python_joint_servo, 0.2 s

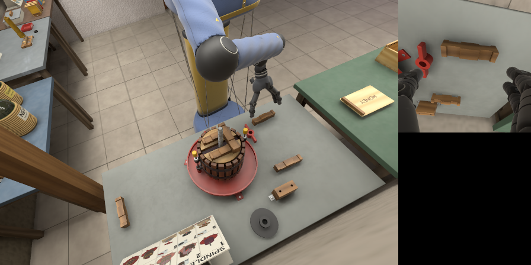R joints 75 16 -121 122 -78 -54 110, 523 -21 836, 41 -1 -91, -1 100 -2, 151, tips 0 -88 177, 15 86 178, -15 86 178. Torso joints 880. Base. Camera 993 -583 1631, -54 18 -82, 47 87 -11
arm.servo_j([1.302, 0.273, -2.107, 2.123, -1.359, -0.941, 1.928])
arm.gripper.move(0.151)
arm.move_thumb(0.000, -0.088, 0.177)
arm.move_index(0.015, 0.086, 0.178)
arm.move_middle(-0.015, 0.086, 0.178)
torso.move(0.880)
base.move(0.000, 0.000, 0.000)

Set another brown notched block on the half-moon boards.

arm.servo_j([1.308, 0.210, -2.183, 2.075, -1.300, -0.941, 2.005])
